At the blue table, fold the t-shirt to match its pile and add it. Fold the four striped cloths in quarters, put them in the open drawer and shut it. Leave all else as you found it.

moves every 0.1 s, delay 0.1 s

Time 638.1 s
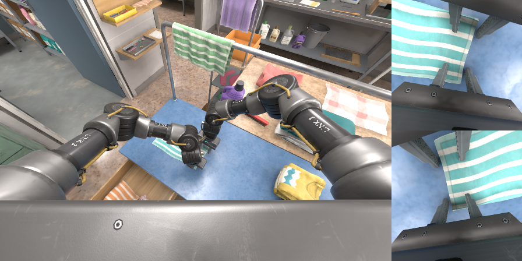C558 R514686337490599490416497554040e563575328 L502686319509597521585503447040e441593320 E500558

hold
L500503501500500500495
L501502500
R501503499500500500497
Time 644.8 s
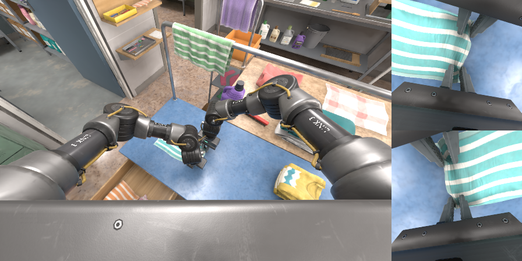C558 R514686337490599490416497554015e563575328 L502686319510597521585503447016e440593320 E500558

R502504499500500500495 L500503500500500500495
hold
R501504500499500499497
L500503500499500499497
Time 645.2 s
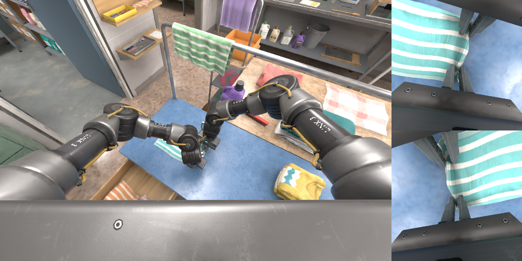C558 R514686337490599490416496554007e564575328 L502686319509597522584504447012e440593320 E500558

R501504500499500499497 L500503500499500499497
R501503500500500500500 L500503500499500500497
hold
L500503500500500500497
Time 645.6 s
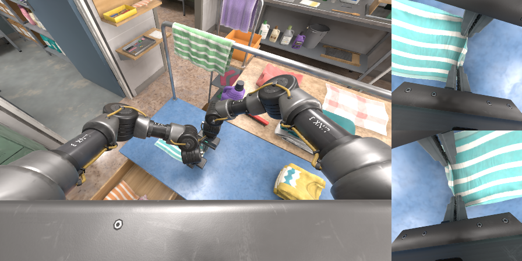C558 R514686337490599490416497554003e564575328 L503686319510597521585503447005e440593320 E500558

R501504500
hold
hold
hold
L500503500499500500505
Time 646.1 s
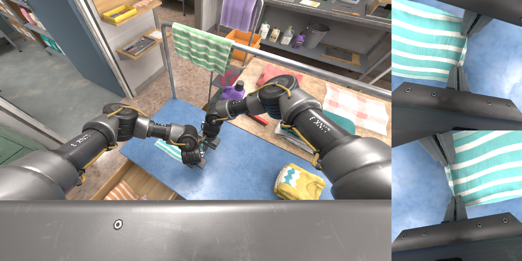C558 R514686337490599490416497554003e564575328 L502686319510597521585503447002e440593320 E500558

R500503500
hold
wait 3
R500499500 L499499500
R499495501499501499500 L498495500499501500500
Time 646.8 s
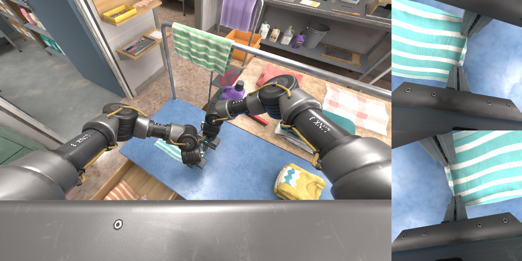C558 R514686336490599490416497554003e563575328 L502686319510597521585503447002e440593320 E500558

R497491501 L497491501499502499500
R496488501499501498500 L496488501
R496487500499501498500 L496487500499501499500
R496487500499502499500 L496487500499502499500
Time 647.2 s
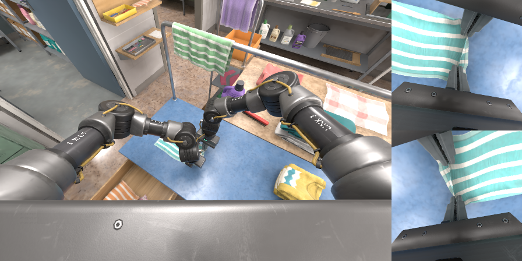C558 R513682336492599489416499555003e563572328 L501682319512597520584501445002e437591320 E500558

R496487500499502500500 L496487501
R497486501500502500500 L496487501500503500500
R496486500500503500500 L495487501500503501500
R496487500500503500500 L495487500500503500500
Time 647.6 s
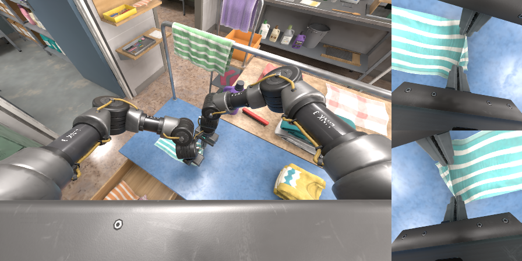C558 R512676337492599488418500557003e562569329 L499676319513597519582500442002e435588322 E500558

R496488499500503500500 L495487500500502500500
R497488500 L495488501500502500500
R497489500500502500500 L495489501500502500500
R498491500500502500500 L496491501500502500500e496490505
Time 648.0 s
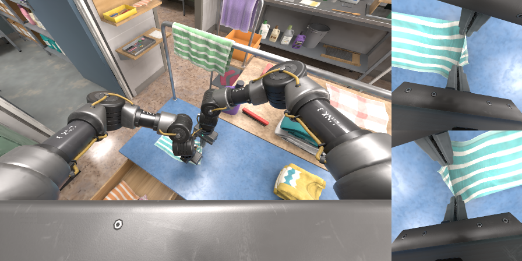C558 R510671337492599489420500560003e563566330 L497671320513597518580500440002e433585324 E500558

R498493499500502500500 L497493500499502500500
R498494499 L497494500
R499496500500501500500 L498496500500501500500
hold
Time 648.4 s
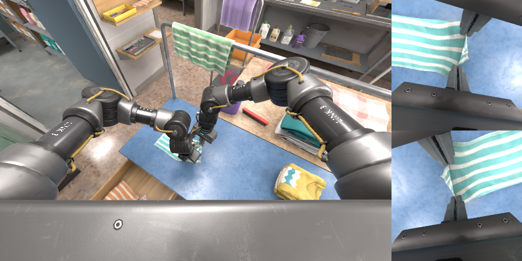C558 R509668336491599489422500562003e563564331 L496668320514598517578500438002e431581325 E500558

L500500500
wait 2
R501502500 L502502500
R502504501499499500500 L504504500500499500500
R504505501499498500500 L505506501500498501500
